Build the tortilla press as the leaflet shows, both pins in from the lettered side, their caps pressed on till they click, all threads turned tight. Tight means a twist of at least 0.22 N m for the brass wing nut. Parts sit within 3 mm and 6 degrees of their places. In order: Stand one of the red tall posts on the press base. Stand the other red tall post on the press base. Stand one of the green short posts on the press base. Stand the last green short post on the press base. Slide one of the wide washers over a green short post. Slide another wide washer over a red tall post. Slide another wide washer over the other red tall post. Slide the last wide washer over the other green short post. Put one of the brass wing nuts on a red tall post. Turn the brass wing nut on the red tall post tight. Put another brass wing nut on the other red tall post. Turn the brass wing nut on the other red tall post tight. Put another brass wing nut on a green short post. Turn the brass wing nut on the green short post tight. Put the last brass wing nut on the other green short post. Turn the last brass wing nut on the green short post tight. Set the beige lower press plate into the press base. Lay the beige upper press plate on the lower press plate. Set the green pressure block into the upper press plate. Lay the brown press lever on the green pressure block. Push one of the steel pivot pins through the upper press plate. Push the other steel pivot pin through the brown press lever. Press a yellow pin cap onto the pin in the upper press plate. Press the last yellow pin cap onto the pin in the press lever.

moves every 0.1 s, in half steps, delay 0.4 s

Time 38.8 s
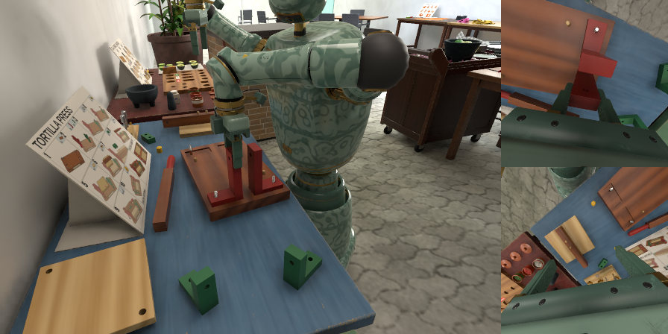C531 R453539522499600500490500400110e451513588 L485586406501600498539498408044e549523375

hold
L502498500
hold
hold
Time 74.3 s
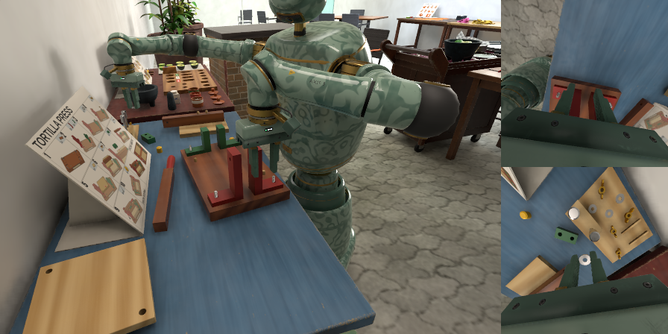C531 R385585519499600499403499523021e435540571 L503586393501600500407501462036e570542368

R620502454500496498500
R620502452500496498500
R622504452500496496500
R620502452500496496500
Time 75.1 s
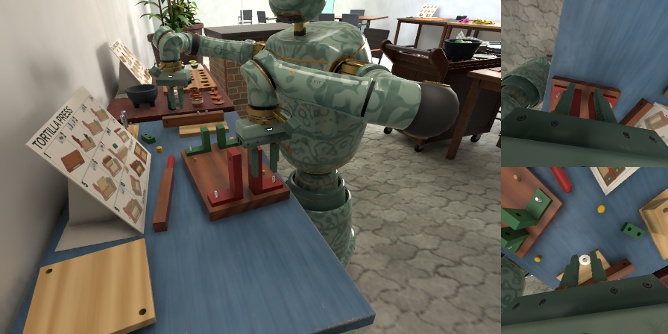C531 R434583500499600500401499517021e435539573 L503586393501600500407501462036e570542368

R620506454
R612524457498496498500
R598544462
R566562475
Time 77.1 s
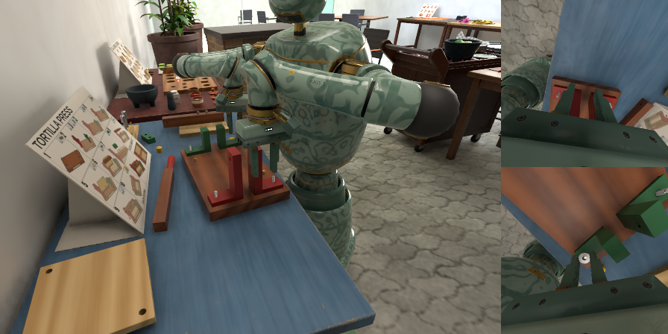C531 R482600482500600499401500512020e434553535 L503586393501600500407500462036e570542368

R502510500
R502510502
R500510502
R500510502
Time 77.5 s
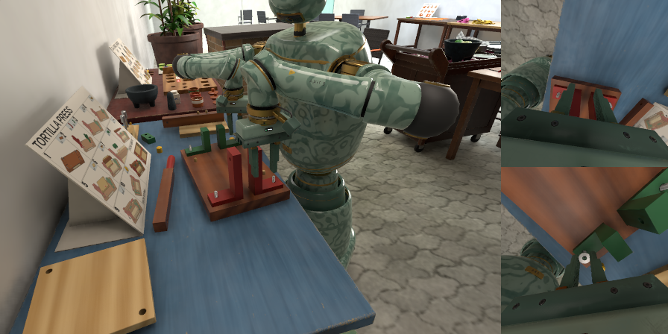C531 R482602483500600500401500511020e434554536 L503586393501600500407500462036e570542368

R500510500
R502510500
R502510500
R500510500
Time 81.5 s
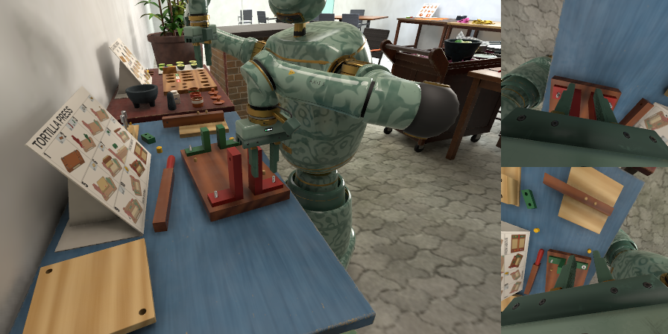C531 R456551521500600500564500577032e442528585 L503586393501600500407500462036e570542368

B501499537
B501499551
B501499562
B501499570
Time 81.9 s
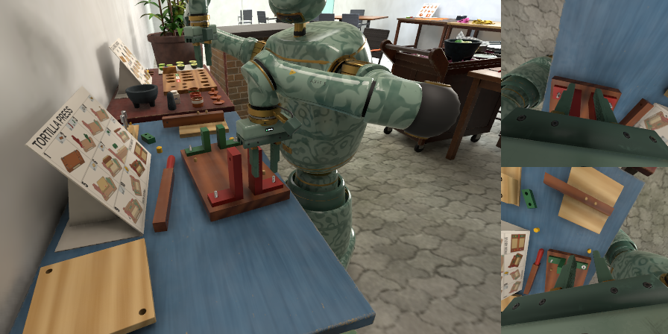C531 R456551520500600500563500577032e442528584 L504586392501600500408500461036e571542368

B502499573
B502499573
B501499569
B501499561
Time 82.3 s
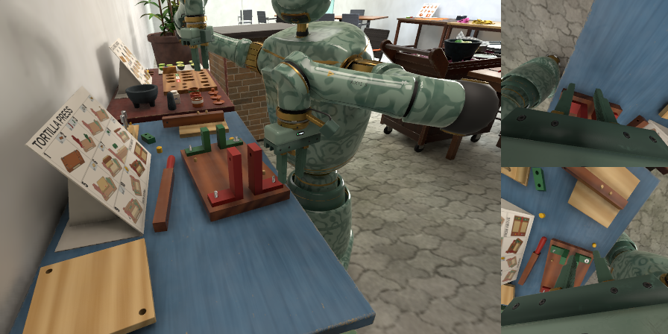C531 R455551505500600500552500585032e433528566 L520586385501600500414501449036e591542371

B501500550
B501500536
B501500520
hold
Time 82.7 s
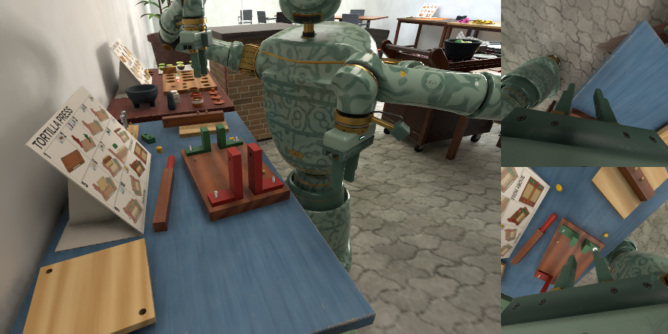C531 R458551482500600500533500594032e424528538 L547586379501600500427500432036e619542380

hold
hold
hold
R490502505
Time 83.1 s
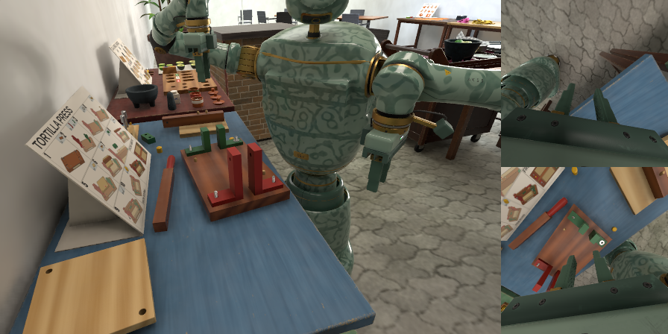C531 R462551471500600500523500597032e421528522 L562586378500600500434500424036e633542387

R477506512
R454514522
R433520528
R408526538
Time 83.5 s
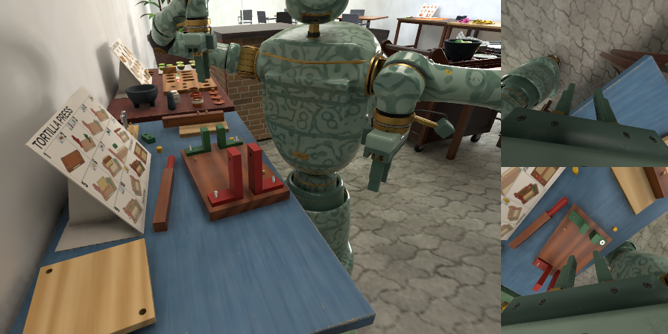C531 R462551471500600500522500597032e421528522 L562586378501600500435500424036e633542387

R392530545
R386534549
R383536550
R381536550
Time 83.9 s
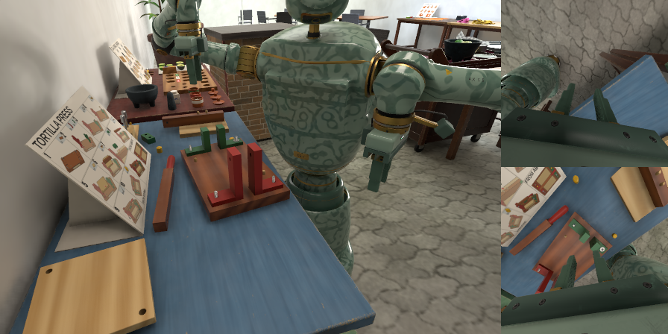C531 R453554475500600500522500597032e421531532 L562586378501600500435500424036e633542387

R381534550
R383534550502502504500
R383536550
R384536548
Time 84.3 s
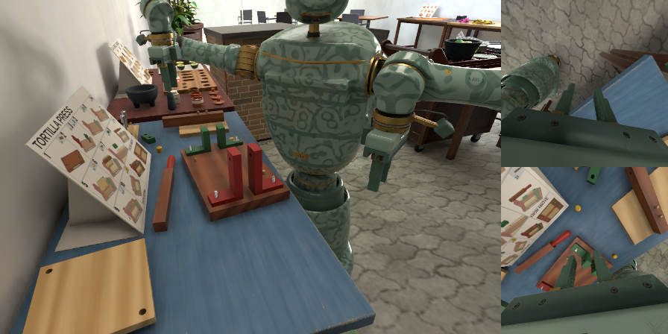C531 R430561484501600499522500597032e423538549 L562586378501600500435500424036e633542387

R382536548500500502500
R381536550
R383538550
R388546549
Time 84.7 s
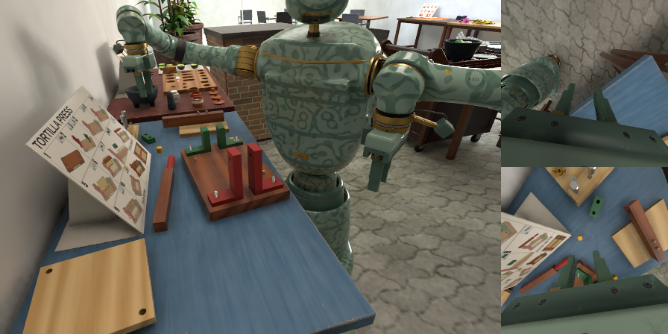C531 R406568494501600500523500597032e426543557 L562586378501600500435500424036e633542387

R394558543
R413580537
R433596528
R458596519
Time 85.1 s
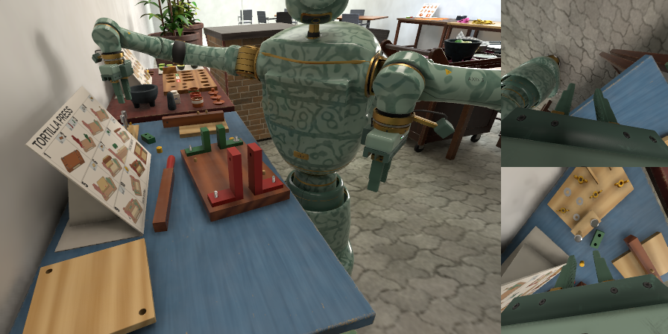C531 R381576504501600499523500597032e425544556 L562586378501600500435500424036e633542387

R479584508
R492560501
R498536500
R500516500
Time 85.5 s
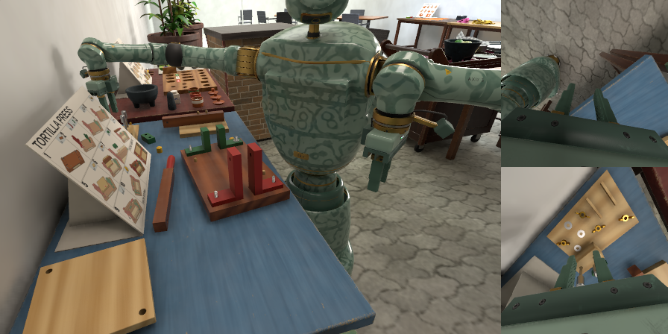C531 R363592511502600499523500597032e423546550 L562586378501600500435500424036e633542387

R500506500
hold
hold
hold
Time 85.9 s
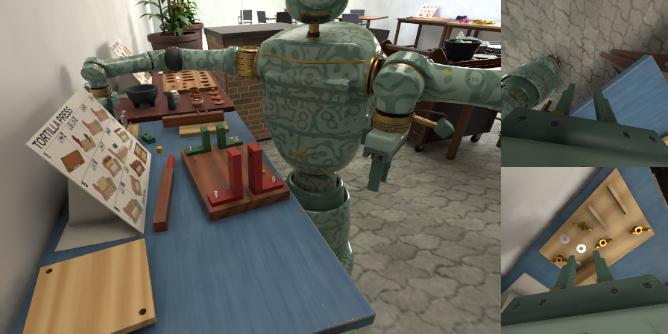C531 R360606512501600499523501597032e422549549 L562586378501600500435500424036e633542387

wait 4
R500498498
hold
hold
hold
R496512496e495494490
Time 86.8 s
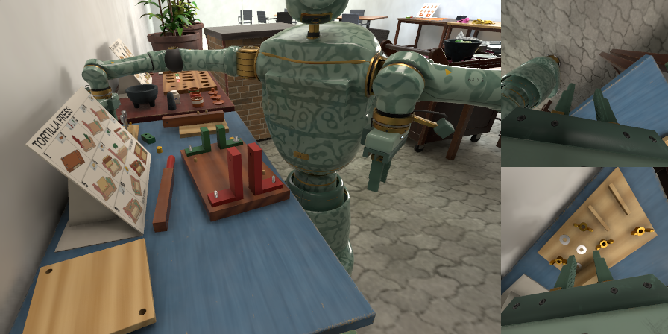C531 R360607512500600499523501597032e422550549 L562586378501600500435500424036e633542387

R491524491
R491532491
R496536498
R500532500
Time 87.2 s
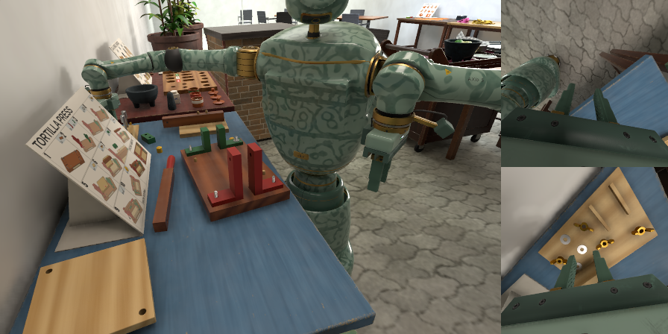C531 R360607512500600499523501597032e422550549 L562586378501600500434500424036e633542387

R502526502500500502500
R502516502
hold
hold
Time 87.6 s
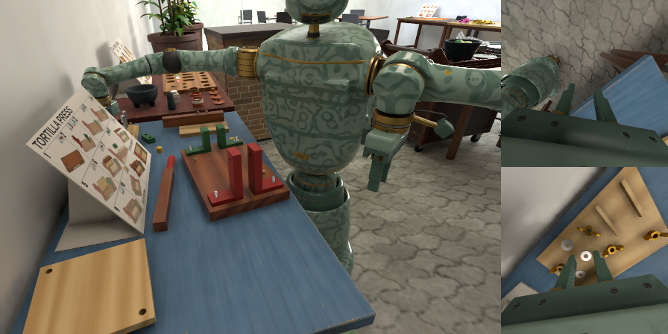C531 R358614510501600499523501597032e421550545 L562586378501600500434500424036e633542387

hold
R500500500500500500497
hold
R500500500500500500497
hold
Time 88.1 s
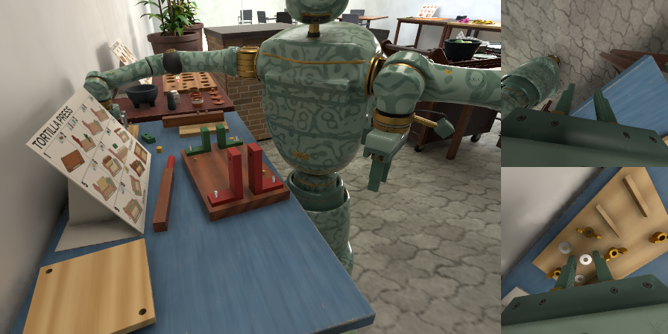C531 R358617510500600499523501597032e421551546 L562586378501600500435500424036e633542387

R500500502500500500497
hold
R500500502500500500497
hold
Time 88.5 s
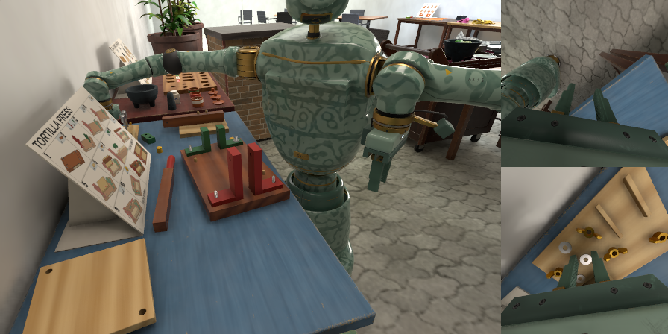C531 R358617510500600499523501597026e421551545 L562586378501600500435500424036e633542387

R500500500500500500497
hold
hold
R500502500500500500497
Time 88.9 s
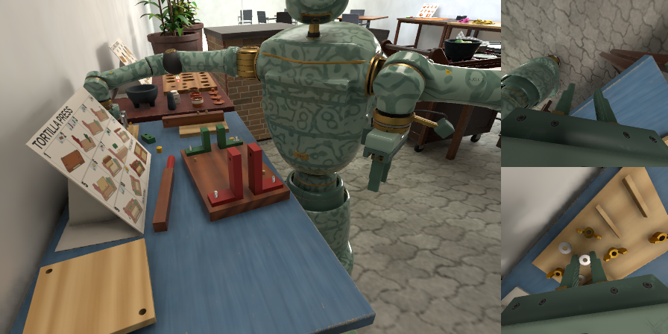C531 R358617510500600499523501597020e421551545 L562586378501600500435500424036e633542387

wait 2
R502488500
R502472500
R502446500
R506420499
R515396491
R525382484500498500500
R540380475500484498500
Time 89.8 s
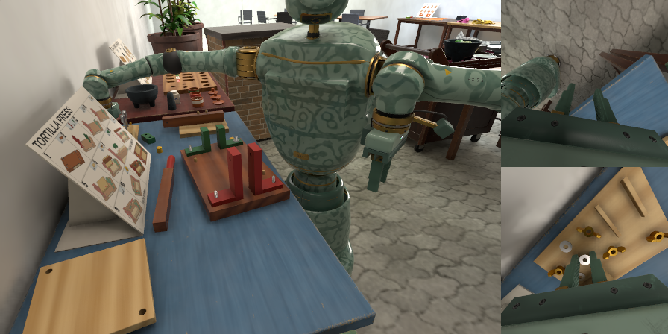C531 R358614510500600499523501597020e421551546 L562586378501600500435501424036e633542387

R555386467500468498500
R574400454500456498500
R589418445502448498500
R602438438502442498500
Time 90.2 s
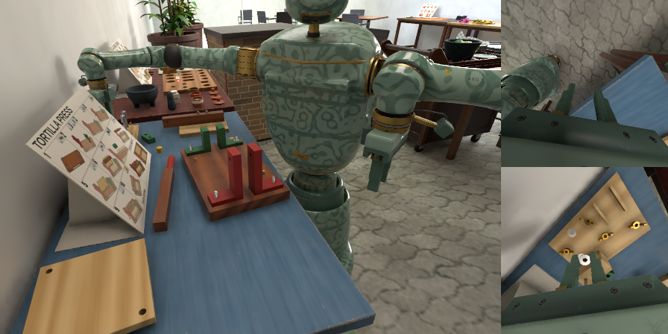C531 R361594509499600499523501597020e422546549 L562586378501600500435500424036e633542387

R608458433502438496500
R612476431500434496500
R614488429500430496500
R616498430502426498500e496484478
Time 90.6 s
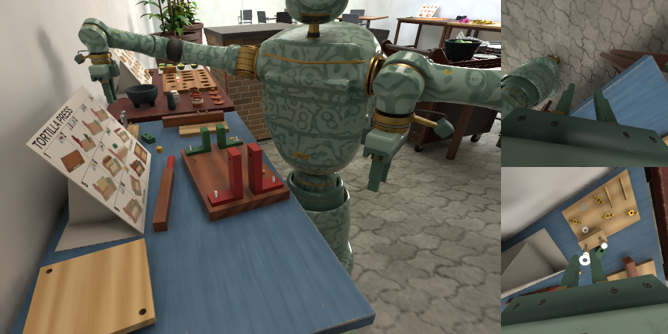C531 R375573500499600499494501600020e423541550 L562586378501600500435500424036e633542387

R618502430502422498500e493478465
R619502428502420498500
R616504430502420496500
R617504428500418498500
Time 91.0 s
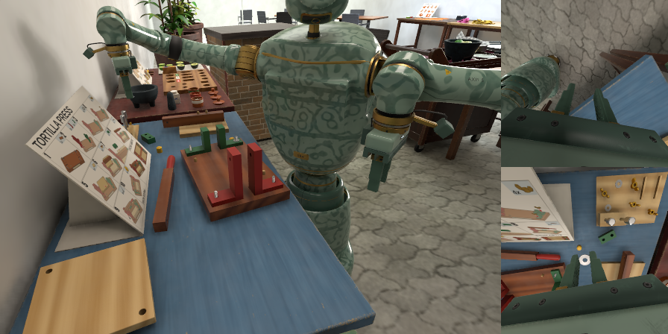C531 R398567486499600500450499586020e423539549 L562586378501600500435501424036e633542387

R617504428500416498500
R616502430500416498500
R618502430502416498500
R619502428502418498500
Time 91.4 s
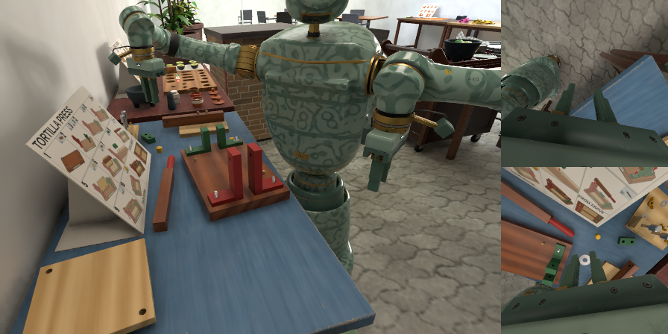C531 R422568472498600503411497546020e421534540 L562586378501600500435500424036e633542387

R619502428500420498500
R619502428500422498500
R618502430500424500500
R619502428500426500500
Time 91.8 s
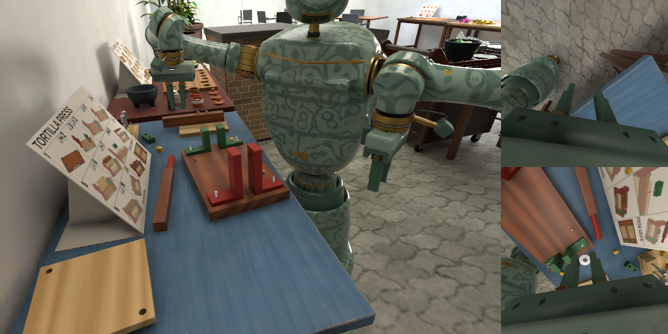C531 R446568457496600503401496488020e421529521 L562586378501600500435500424036e633542387

R619502428500430500500
R618504430498436498500
R616510430498440498500
R612528433498444500500
